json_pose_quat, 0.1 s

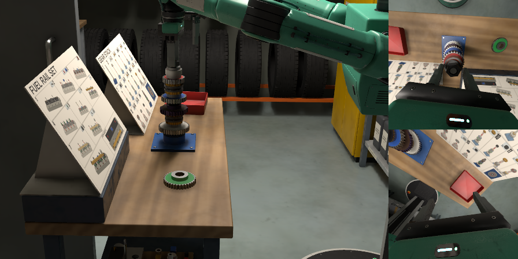R 696 -164 1174, 0 0 -100, 75 -66 0, 98. L 702 95 1158, 0 0 -100, 6 100 0, 48. Camera 492 1648 1540, 9 -93 -36, -100 -10 1
{"right": {"position": [0.696, -0.164, 1.174], "rotation": [0.001, -0.911, -0.413, 0.002], "gripper": 0.098}, "left": {"position": [0.702, 0.095, 1.158], "rotation": [0.000, -0.028, -1.000, 0.000], "gripper": 0.048}}

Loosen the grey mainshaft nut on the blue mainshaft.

{"right": {"position": [0.697, -0.163, 1.174]}, "left": {"position": [0.702, 0.096, 1.158], "rotation": [0.001, -0.281, -0.960, 0.000]}}
